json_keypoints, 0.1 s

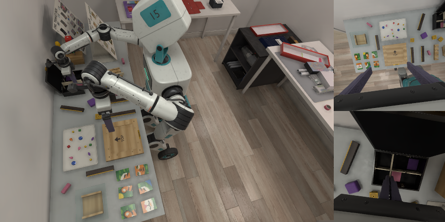R 597 -265 72, -5 0 -100, -2 -100 0, 3. L 378 275 425, 0 0 -100, 0 -100 0, 128. Base. Camera 320 694 1121, -23 -47 -85, -95 29 10
{"right": {"points": [603.0, -264.6, 191.9, 597.0, -253.1, 72.1, 596.5, -276.0, 72.1]}, "left": {"points": [378.5, 275.1, 545.4, 378.3, 201.2, 425.4, 378.6, 349.2, 425.5]}, "base": [0.0, 0.0, 0.000]}

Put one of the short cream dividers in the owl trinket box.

{"right": {"points": [605.1, -264.9, 189.9, 599.2, -254.8, 70.1, 598.8, -274.8, 70.1]}, "left": {"points": [378.7, 275.3, 545.3, 378.5, 201.4, 425.3, 378.8, 349.4, 425.3]}, "base": [0.1, 0.0, 0.000]}
